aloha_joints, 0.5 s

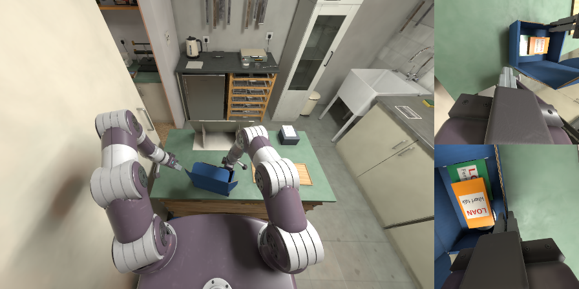R joints -12 64 23 73 42 18 -103, 496 -53 929, 6 22 -97, 96 -26 0, 8. L joints 18 44 23 98 58 30 -98, 444 216 1039, 11 -41 -90, -44 -83 33, 0. Torso joints 924. Base. Head 0 52. Camera 20 1 1794, 62 0 -79, 0 -100 0
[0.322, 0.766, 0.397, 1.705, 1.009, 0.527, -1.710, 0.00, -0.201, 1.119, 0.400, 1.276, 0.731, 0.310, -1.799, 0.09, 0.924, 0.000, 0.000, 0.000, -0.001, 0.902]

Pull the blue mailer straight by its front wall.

[0.321, 0.768, 0.395, 1.704, 1.007, 0.528, -1.707, 0.00, -0.199, 1.134, 0.379, 1.269, 0.695, 0.323, -1.777, 0.00, 0.924, 0.000, 0.000, 0.000, -0.001, 0.902]
